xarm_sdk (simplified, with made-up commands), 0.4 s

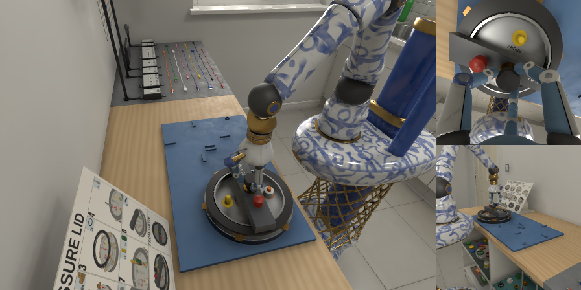R 455 165 125, 0 1 -100, -13 -99 -1, 40, tips 0 -27 146, 27 4 146, -17 24 146. Base. Camera 674 587 639, -20 -74 -64, -97 25 3
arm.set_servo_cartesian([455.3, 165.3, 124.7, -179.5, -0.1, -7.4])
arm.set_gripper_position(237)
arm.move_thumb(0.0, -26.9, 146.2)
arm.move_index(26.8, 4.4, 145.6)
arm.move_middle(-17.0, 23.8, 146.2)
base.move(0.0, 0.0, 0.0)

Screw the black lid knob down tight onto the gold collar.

arm.set_servo_cartesian([454.0, 164.7, 148.2, -179.5, -0.1, -7.9])
arm.set_gripper_position(294)
arm.move_thumb(0.0, -33.0, 146.3)
arm.move_index(32.2, 9.9, 146.0)
arm.move_middle(-25.7, 25.0, 146.4)
base.move(-0.1, 0.0, 0.0)
